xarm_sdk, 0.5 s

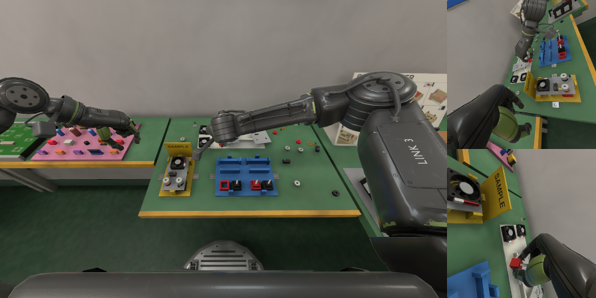R 503 8 64, 26 -32 -91, 80 60 1, 7, tips 15 31 125, 15 61 126, 7 45 66, -10 42 58, -22 41 53. L 417 303 148, 0 0 -100, -58 82 0, 19, tips 15 -23 124, 15 -71 126, 7 -44 74, -10 -40 66, -21 -39 60. Base. Head 0 50. Camera 99 2 501, 64 0 -77, 0 -100 0
right.set_servo_cartesian([503.3, 7.7, 64.2, 179.3, 24.3, 126.8])
right.set_gripper_position(62)
right.move_thumb(14.9, 30.9, 125.0)
right.move_index(15.3, 60.9, 126.0)
right.move_middle(6.7, 44.8, 65.5)
right.move_ring(-9.8, 41.8, 58.1)
right.move_little(-21.7, 40.7, 53.0)
left.set_servo_cartesian([417.1, 303.5, 147.7, -179.9, -0.2, -144.6])
left.set_gripper_position(173)
left.move_thumb(14.9, -22.8, 124.4)
left.move_index(15.2, -70.9, 125.8)
left.move_middle(6.6, -43.7, 73.6)
left.move_ring(-10.2, -40.4, 66.3)
left.move_little(-21.2, -38.8, 59.7)
base.move(0.0, 0.0, 0.0)
head.move(-0.1, 50.0)

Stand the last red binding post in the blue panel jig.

right.set_servo_cartesian([381.3, 2.6, 61.1, 180.0, 27.8, 102.7])
right.set_gripper_position(0)
right.move_thumb(15.9, 41.3, 121.9)
right.move_index(16.7, 51.1, 123.2)
right.move_middle(6.6, 44.8, 65.3)
right.move_ring(-9.9, 41.9, 57.8)
right.move_little(-21.4, 40.8, 53.0)
left.set_servo_cartesian([417.3, 303.4, 147.2, -179.9, -0.2, -144.6])
left.move_thumb(14.9, -22.2, 124.8)
left.move_index(15.1, -71.3, 125.8)
left.move_middle(6.5, -43.9, 73.5)
left.move_ring(-10.3, -40.3, 65.8)
left.move_little(-21.7, -39.5, 58.9)
base.move(0.0, -0.1, 0.0)
